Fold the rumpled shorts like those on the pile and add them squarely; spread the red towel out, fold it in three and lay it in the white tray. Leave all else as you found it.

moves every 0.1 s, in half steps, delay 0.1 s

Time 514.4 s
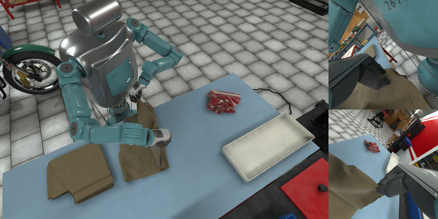C554 R494677333500600501592500540000t515538625i522549625m505548625e413659343 L456705419500600500584500554000t515466625i522452625m505452624e514679486

R529494516 L516496505
R523498513 L512496505
R514498507
hold
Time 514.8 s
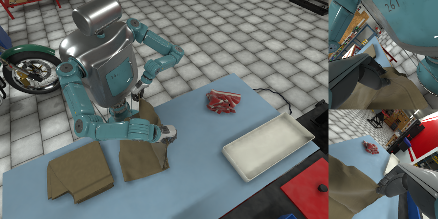C554 R500676336501600501592499540000t515538625i522549625m505548625e418658345 L459704420500600500584500554000t515466625i522452625m505452624e515678488

L500500500
hold
hold
hold
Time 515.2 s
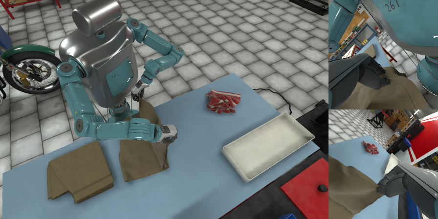C554 R500675336501600501592499540000t515538625i522549625m505548625e419658345 L459704420500600500584500554000t515466625i522452625m505452624e516678488

hold
hold
hold
hold
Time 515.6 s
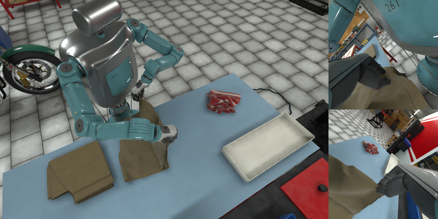C554 R500675336501600501592499540000t515538625i522549625m505548625e419658345 L459704420500600500584500554000t515466625i522452625m505452624e516678488

hold
hold
hold
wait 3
R498512498 L500502500500500498500
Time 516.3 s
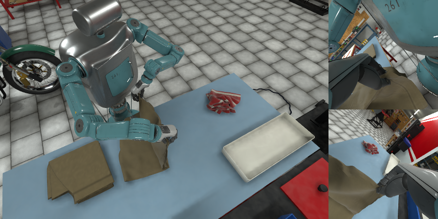C554 R500675336501600501592499540000t515538625i522549625m505548625e419658345 L459704420500600500584500554000t515466625i522452625m505452624e516678488

R494524498502500496500 L498506500502500496500
R490536493502500494500 L494510500504500494500
R487540491502500492500 L492512498504500494500
R481542491505500490500 L488514497504500492500
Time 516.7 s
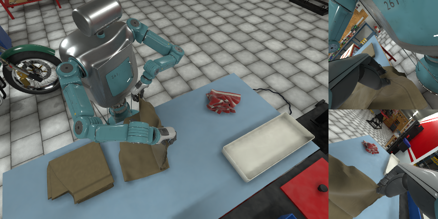C554 R499680335503600501592497540000t515538625i522549625m505548625e416661345 L458705420502600501584497554000t515466625i522452625m505452624e515678487

R475542488505500488500 L486516495504502492500
R465538482505502488500 L480518493504502492500
R459534479505502488500e439530488 L479520491504502492500
R453532477505502488500 L475518488504504492500
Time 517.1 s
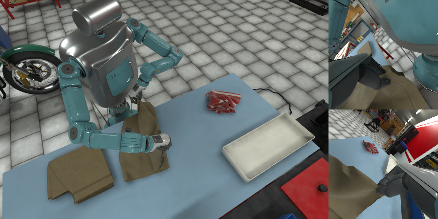C554 R493689332512599505591487539000t515538625i522549625m505548625e404671342 L455709419508600505585490553000t515466625i522452625m505452624e513678481

R449530477507502488500 L473518486505504490500
R447528475507502486500 L473518488505504490500
R447530477505502488500 L473520488504504492500
R449532477505502488500 L475520490504504492500
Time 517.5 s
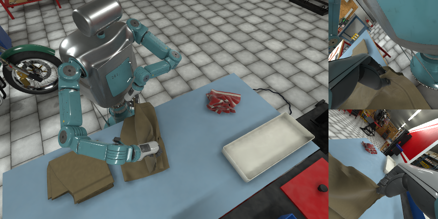C554 R484695328520598508590478537000t515538625i522549625m505548625e393675342 L450713417515599508585483550000t515466625i522452625m505452624e510678475

R453532477505502488500 L479518491504502492500
R453532479505504490500 L481518491504504492500
R453532481505504490500 L481518491504504492500
R453534481503504490500 L480518493502504492500
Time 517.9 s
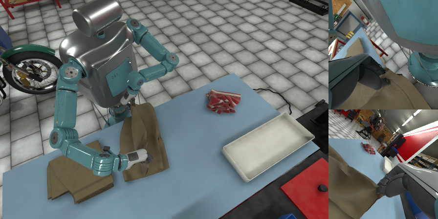C554 R474702323528595511589470534000t515538625i522549625m505548625e381680343 L446717415520597511585477547000t515466625i522452625m505452624e506679469

R453534479503504490500 L480518493502504492500
R455534481504504492500 L482518493504504492500
R455536483504504492500 L482518493504504494500
R455538483503504490500 L482518493502504494500
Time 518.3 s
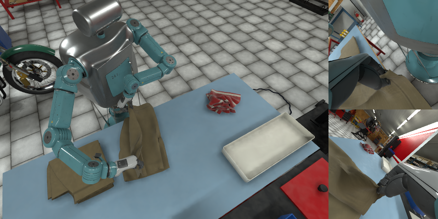C554 R464709319535593512588463531000t515538625i522549625m505548625e372683345 L442721413526596513585471544000t515466625i522452625m505452624e501679464

R457538483503504490500 L482518493502504492500
R459538485503504490500 L482518493502504492500
R459540485502504492500 L484520495502504494500
R459542485502504492500 L486520497502504494500
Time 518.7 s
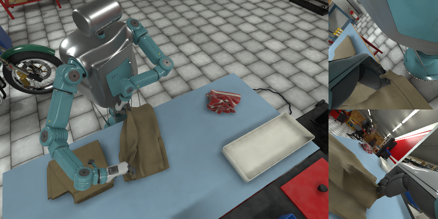C554 R455716316542590513585456527000t515538625i522549625m505548625e365686349 L438725412532594514585465541000t515466625i522452625m505452624e497679460

R463542488504502492500 L486520495502506496500
R467540490502502492500 L488518495502504496500
R468538492502502494500 L490516495502504496500
R474530494502502496500 L492512498502504496500
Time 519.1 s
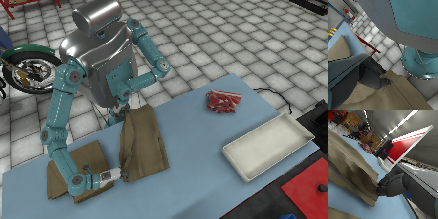C554 R446726312549586514583449524000t515538625i522549625m505548625e362691353 L435729411536592515584461537000t515466625i522452625m505452624e492680456

R482522497502502496500 L494510498
R490512497 L496506498500500498500
hold
hold
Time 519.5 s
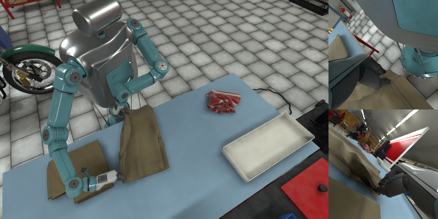C554 R443730312551585514582447523000t515538625i522549625m505548625e362692354 L434731410538591516584459535000t515466625i522452625m505452624e491680456

hold
hold
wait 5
Rt503528488i497484493m500493496 Lt503473489i498515493m500502498
Rt501510495i499500499m499506499 Lt501489496i499499499m499492501
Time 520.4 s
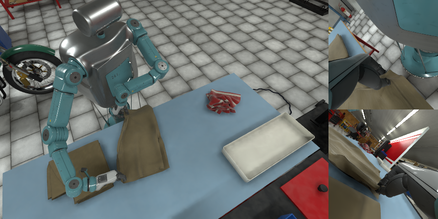C554 R443730312551585514582447523000t515538625i522549625m505548625e362692354 L434731410538591516584459535000t515466625i522452625m505452624e491680456

R500500498t500491499i500515501m499516500 Lt500506499i500483501m499485501
Rt500485500i500520501m500523502 Lt501512500i501479501m499481502
Rt500482500i499519500m500518500 Lt501515500i501479499m500483501
Rt500489500i499512499m501509500 Lt500509501i500489500m500490501
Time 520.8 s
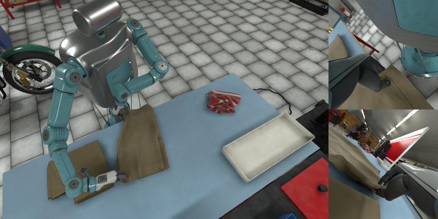C554 R443730312551585514582447523020t515529624i522564626m504566626e362692354 L434731410538591516584459535021t515472624i521436626m504436625e491680456

Rt500497500i499504499m500502499 Lt500503500i500497500m500496500
hold
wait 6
L498500498
R498500500
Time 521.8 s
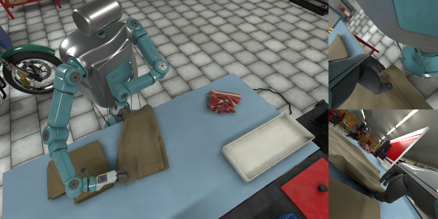C554 R443730312551585514582447523032t515523625i521571625m504570625e362692354 L434731410538591516584459535033t515477624i521430626m504429625e491680455

hold
hold
R500498500t500499499
hold
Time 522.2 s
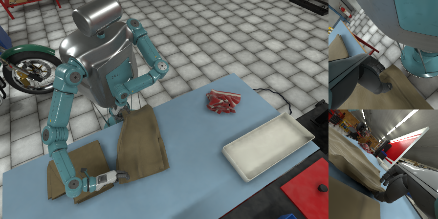C554 R443730312551585514582447523032t515524624i521571625m504570625e362692354 L434731410538591516584459535033t515477624i521430626m504429625e491680455

hold
R498500498t500499500
hold
L498500498
Rt500498501
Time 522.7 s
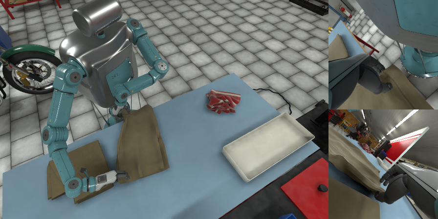C554 R443730311551585514582447523032t515524624i521571625m504570625e362692354 L434731410538591516584459535033t515477624i521430626m504429625e491680455

L500500500
hold
R502500494 L496500498500502504500
R503498486498500502500 L488498493497504510500
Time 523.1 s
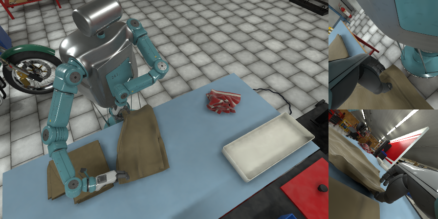C554 R443730311551585514582447523033t515523624i521571625m504570625e362692354 L434731410537592515585460535033t515477624i521430626m504429625e491680455

R506494476498500506500 L483496489495506518500
R506488470497500510500 L479496487491508523500
R504480468497500512500t500501500 L481494485490510529500
R498476472495500514500 L483490483488510531500
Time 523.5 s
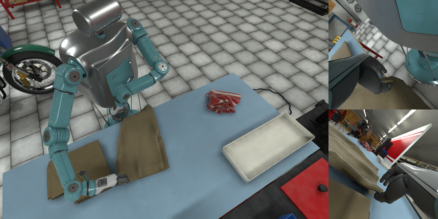C554 R444727305545588513585453524033t515522625i521571625m504570625e367688350 L429730407522597508592476532033t515477624i521430626m504429625e491683458

R492466475493502520500e493460478 L489478477490506529500e511508517
R487454479492506530500 L496460474490504527500e518484505
R485448483492508534500 L504448470493500524500e526462498
R489446489492508532500 L512446473495496520500e532452494
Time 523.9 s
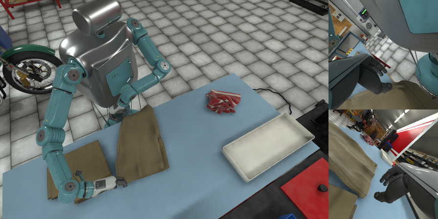C554 R441719300528596507593472523032t515523625i521571625m504570625e364679345 L427723401502600501595497530033t515477624i521430626m504429625e495681460

R488446495494508526500 L518448475495490514500e532446496
R488450505497506522500 L523450481498484506500e530452500
R485452515497506520500 L531454490500480500500e532452506
R483452523497506520500 L540458497500480500500e535450512
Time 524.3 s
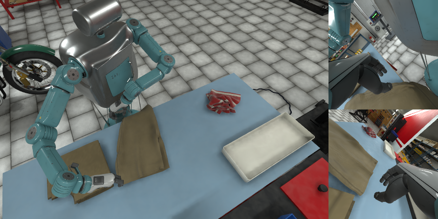C554 R438709300512599502597487519032t515523625i521571625m504570625e361672343 L431713397496600499593504538033t515477624i521430626m504429625e500673459

R482456529497506518500 L546460499500482500500e537458520
R482462533497506516500 L548466503500484500500
R484470531499504514500 L542472507500486500500
R486476525499504512500 L536478506500488500500
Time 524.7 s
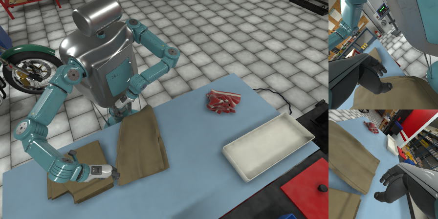C554 R433701306499600499599501515032t515523625i521571625m504570625e355664342 L441705397497600498587504550033t515477624i521430626m504429625e507665463

R491484517 L524488506
R496494508500500502500 L512496503500498500500
hold
hold
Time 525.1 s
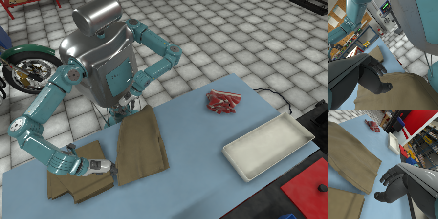C554 R432698309495600499599505514032t515523625i521571625m504570625e352659343 L445703398497600498585504553033t515477624i521430626m504429625e510663467

hold
hold
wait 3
B496503494
B487510482
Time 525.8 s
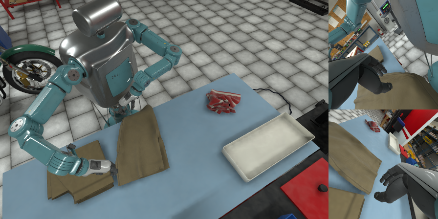C554 R432698309495600499599505514032t515523625i521571625m504570625e352660343 L445703398497600498585504553033t515477624i521430626m504429625e510663467

L498498502 B477519467
B468527453
R500496504 B461534442
B456538435
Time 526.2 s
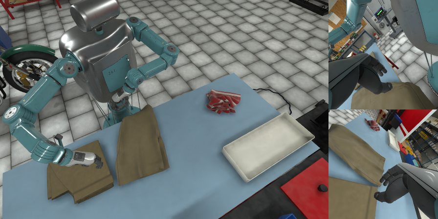C554 R405698323495600500600505500032t515523625i521571625m504570625e331660367 L430703409496600499591504541033t515477624i521430626m504429625e504663468

B453540431
B453541430
R500500500 B456539433
B460535440
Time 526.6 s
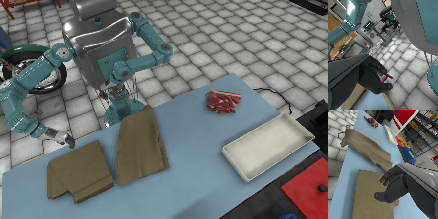C554 R372698349496600500598504482032t515523625i521571625m504570625e311660400 L412703429497600499597504523033t515477624i521430626m504429625e498663472

B467529450
B475521463
B485513477
hold
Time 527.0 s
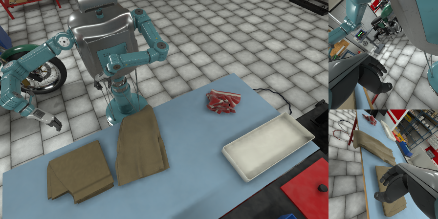C554 R351698372496600501594504468032t515523625i521571625m504570625e295660437 L402703446496600500600504509033t515477624i521430626m504429625e492663477

hold
hold
hold
hold
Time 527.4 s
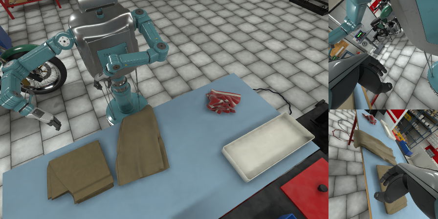C554 R351698371495600501594505468032t515523625i521571625m504570625e295660437 L402703445496600500600504509033t515477624i521430626m504429625e492663476

hold
hold
R511500509498502498500t500497500i500503500m500503500 L516500503500494502500t500503500i500497500m500497500
R525502522496504494500t500491500i500508500m500509500 L534500506498486504500t500508500i500491500m500492500
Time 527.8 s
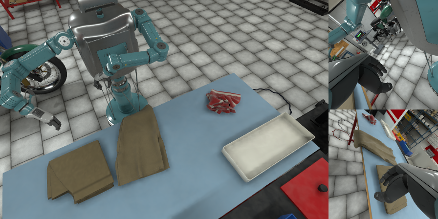C554 R351698372496600501594505467032t515523625i521571625m504571625e295660437 L403703445496600500599504509033t515477624i521430626m504429625e492663476

R536504530495504490500t500486500i500514500m500514500 L550502509496478508500t500514500i500486500m500487500
R544506537495506488500t500482500i500517500m500517500 L559504512495472510500t500517500i500483500m500483500
R553508543495506486500t500481500i500518500m500518500 L569506512495468510500t500519500i500482500m500482500
R559510550493506484500t500482500i500518500m500518500 L575508513493464510500t500517500i500482499m500482500
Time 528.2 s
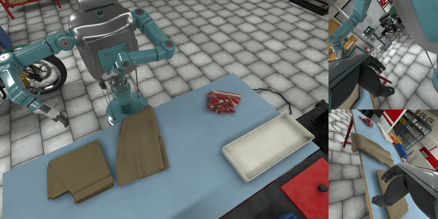C554 R359699379503600497593497464063t515508625i521587626m504586625e291651441 L413703447491599496596510526063t515492624i521414626m504414625e503665484

R559516550493508482500t500484499i500516499m500517500 L573512515493462512500t500517499i500486499m500483500
R557516548493510482500t500489498 L571512513495464512500t500512498
R555518548493510484500i500504499 L567514512495464510500i500495499
R553520547493508484500 L563514510493464510500
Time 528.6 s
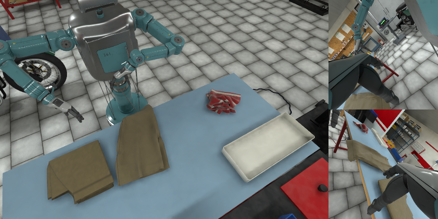C554 R374703390515598491589482458096t515489623i521605625m504606625e291632443 L430706450485598487582520553096t515511623i521396625m504395626e520671505

R547516543495506486500e509496491 L552514509495470510500
R538514536497504488500 L540512507496476508500
R532512528495504488500 L532512506496478506500
R536516530495506488500 L534512506496476506500
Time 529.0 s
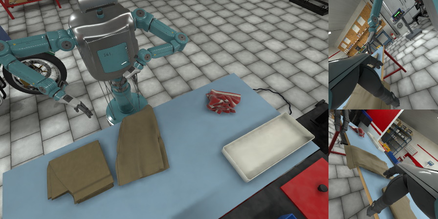C554 R382706397523596487586473456096t515488623i521605624m504606625e291634442 L439708451482596481570527566096t515512623i521395624m504394626e524674516

R544518537493508488500 L542516509494472508500
R548522541491508485500 L544518509487470509500
R545524543489508483500 L542520509481470509500
R545526545487508481500 L540524509479472509500
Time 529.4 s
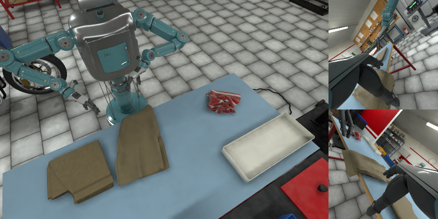C554 R392710406533592480579461453096t515488623i521605624m504606625e290652442 L448712452481593468551537577096t515513623i521395624m504394626e525680534

R547530545485508479500 L540528509477472509500
R549534545485508479500 L542532509475472508500
R547538545485510481500 L538534508473470508500
R547540547485510481500 L536538508473470508500
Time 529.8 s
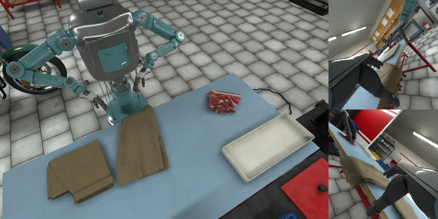C554 R403717416545584468569445453096t515488623i521605624m504606625e294673446 L457718453483584449531554578096t515513623i521395624m504394626e520689552

R545544547485510481500 L532540508475470508500
R543544545485508481500 L530542508476472506500
R539542543487508481500 L524540507478474507500
R536538536489506485500 L520538507480476505500
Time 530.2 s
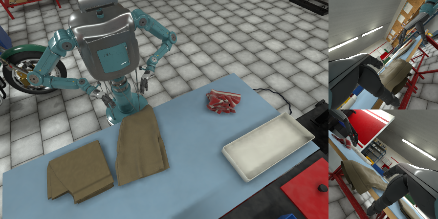C554 R413726425553573457557432455096t515488623i521605624m504606625e301696462 L463726454490573432512569572096t515513623i521395624m504394625e502702570

R528532528491506489500 L514532503484480505500
R519524519493504492500 L512526503490484503500
R509512511 L506514502
hold
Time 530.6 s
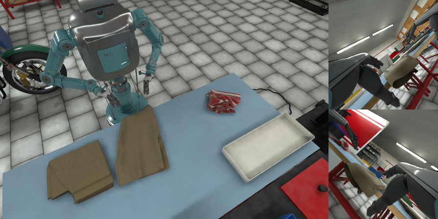C554 R417731429556567452551426456096t515488623i521605624m504606625e305704471 L466731455496567426503574567096t515513623i521395624m504394626e484709576

L500500500
hold
hold
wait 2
L498498498
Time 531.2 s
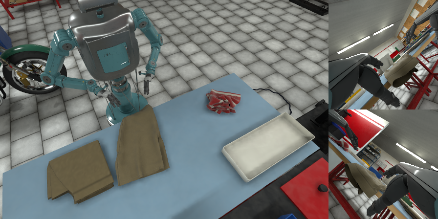C554 R417731429556567452551426456096t515488623i521605624m504606625e306704472 L466731455497567426503574567096t515513623i521395624m504394626e482709577

hold
hold
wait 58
Le490502503
Le480504505
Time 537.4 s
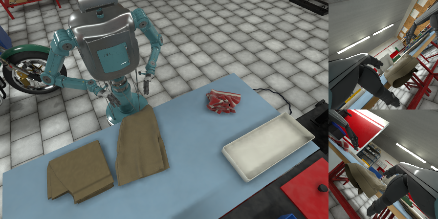C554 R417731429556567452551426457096t515488623i521605624m504606625e306704472 L466730455496567426503574567096t515513623i521395624m504394625e481710577

hold
Le482504503
hold
Le482504503
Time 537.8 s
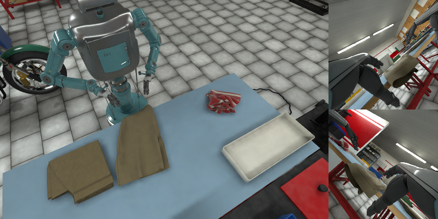C554 R417731429556567452551426457096t515488623i521605624m504606625e306704472 L466730455496567426503574567096t515513623i521395624m504394626e478710577

hold
Le482504503
hold
Le484504501
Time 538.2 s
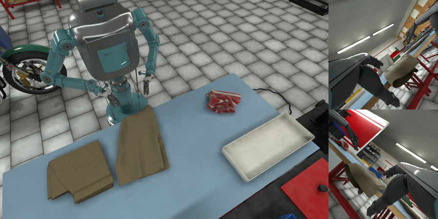C554 R417731429556567452551426457096t515488623i521605624m504606625e306704472 L466730455496567426503574567096t515513623i521395624m504394626e475711578

hold
Le482504501
hold
Le476504500
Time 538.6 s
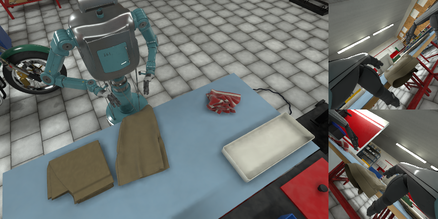C554 R417731429556567452551426456096t515488623i521605624m504606625e306704472 L466730454496567426503575567096t515513623i521395624m504394626e471712578

Le470506500
R502504500498500496500 L498502500496500500500
R504510502493500492500 L498504500490500499500
R508516504489500487500 L500510498484498499500
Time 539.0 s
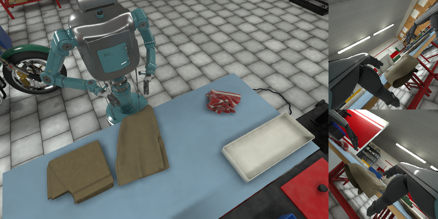C554 R417731429558566451550424457096t515488623i521605624m504606625e307705474 L466731454497565424503576565096t515513623i521395624m504394625e471712578

R514522505485500483500 L500514498478496501500
R518528503483500479500 L498518494472496500500e578490471
R522528499480498475500 L499520490468496500500e563498458
R526526498480498475500 L501520486468496500500e535508450
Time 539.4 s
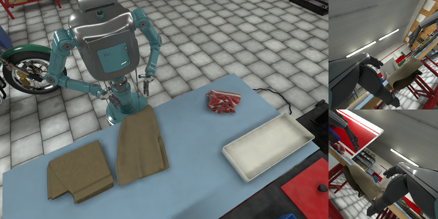C554 R420735430564554445541416465096t515488623i521605624m504606625e310708475 L466733453498554416501584554096t515513623i521395624m504394625e482710575

R528526498478498475500 L499518482468496500500
R530524496478498475500 L497516478466496500500
R533524490480498475500 L498518474466496500500
R535524484480498475500 L498518468468498500500
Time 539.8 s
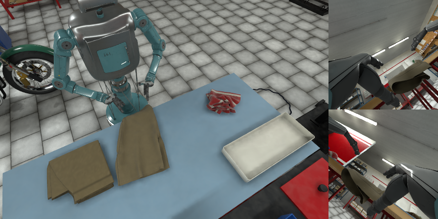C554 R426739429573531439524405480096t515488623i521605624m504606625e322714469 L466736449501532405500595532096t515513623i521395624m504394625e486713564

R537522480479500477500 L501518460470498500500
R544520471483500479500 L505518448472498500500
R553520457485500481500e622506468 L510518435474498500500
R553514449489500485500e621494460 L512512431482500499500
